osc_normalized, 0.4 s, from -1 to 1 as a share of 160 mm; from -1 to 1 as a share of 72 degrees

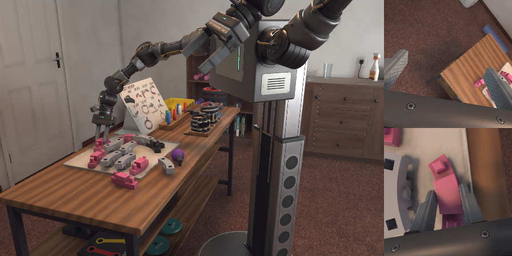R 578 -493 53, 28 37 -88, 80 -60 0, 33. L 420 376 522, 73 -16 -66, -3 -98 21, 110. Base. Camera 698 1063 597, -35 -88 -31, -93 37 0

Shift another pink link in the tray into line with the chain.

[0.004, -0.004, 0.193, 0.000, 0.000, 0.000, 1.00, 0.000, 0.000, 0.000, 0.000, 0.000, 0.000, -1.00, 0.000, 0.000, 0.000]
